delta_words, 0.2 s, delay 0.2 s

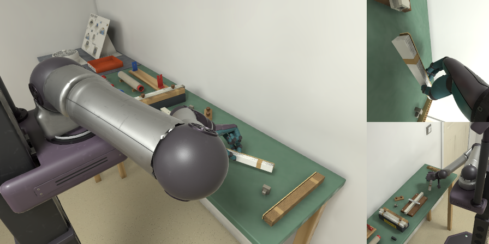R 142 533 598, 56 77 -31, 50 -1 87, 16, tips 15 32 124, 24 63 125, 7 63 125, -10 42 56, -22 41 51. Base. Camera 594, -3 56 83, 100 5 0

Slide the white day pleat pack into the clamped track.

R left 42 down 11 away 2 tipnear 1 cw 24 close 15t502518494i498491497m499491496r499502499l500500500 B500500500
